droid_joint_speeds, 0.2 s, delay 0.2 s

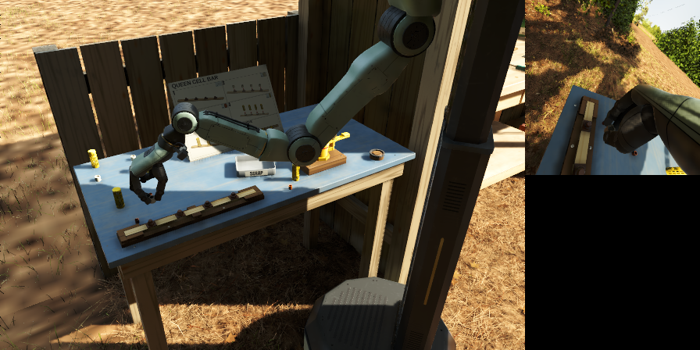R joints -30 35 81 0 -79 0, 688 365 941, 0 -1 -100, 87 50 0, 9, tips 19 42 148, 31 68 150, 8 71 149, -13 51 67. Torso joints 656. Base. Camera -4 1171 1641, 33 -78 -53, -93 -38 -2

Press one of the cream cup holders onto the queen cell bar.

[-0.06, 0.02, -0.07, 0.02, 0.05, -0.03, 1.00, 0.000, 0.000, 0.000, 0.000, 0.000, 0.000, 0.000, 0.000, 0.000, 0.000, 0.000, 0.000, 0.000, 0.000, 0.000, 0.00]
